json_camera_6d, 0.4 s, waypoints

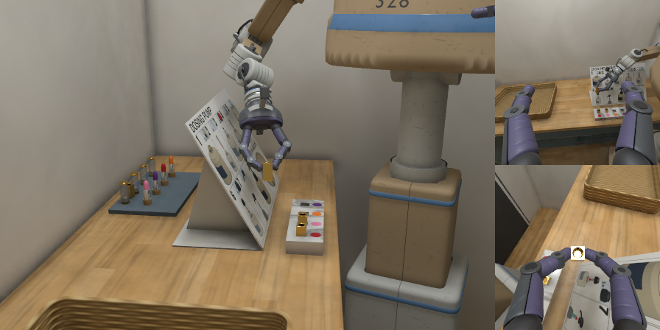R 39 -2 1044, 10 84 -53, -99 5 -10, 14, tips 0 -15 145, 0 15 146. L 368 -229 780, -97 10 21, 18 -27 95, 126, tips 0 75 146, 0 -74 147. Base. Camera 1354, -1 -95 -30
{"right": {"position": [0.039, -0.002, 1.044], "rotation": [0.061, -0.539, -0.840, -0.993, 0.049, -0.104], "gripper": 0.014, "thumb": [0.000, -0.015, 0.145], "index": [0.000, 0.015, 0.146]}, "left": {"position": [0.368, -0.229, 0.780], "rotation": [-0.154, -0.957, -0.244, 0.177, -0.270, 0.946], "gripper": 0.126, "thumb": [0.000, 0.075, 0.146], "index": [0.000, -0.074, 0.147]}, "base": [0.000, 0.000, 0.000]}

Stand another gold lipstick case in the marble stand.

{"right": {"position": [0.108, 0.044, 1.134], "rotation": [-0.078, -0.387, -0.919, -0.996, -0.011, 0.089], "gripper": 0.000, "thumb": [0.000, 0.005, 0.136], "index": [0.000, -0.015, 0.131]}, "left": {"position": [0.369, -0.229, 0.780], "rotation": [-0.153, -0.958, -0.244, 0.177, -0.269, 0.947], "gripper": 0.126, "thumb": [0.000, 0.075, 0.146], "index": [0.000, -0.074, 0.147]}, "base": [0.000, 0.000, 0.000]}
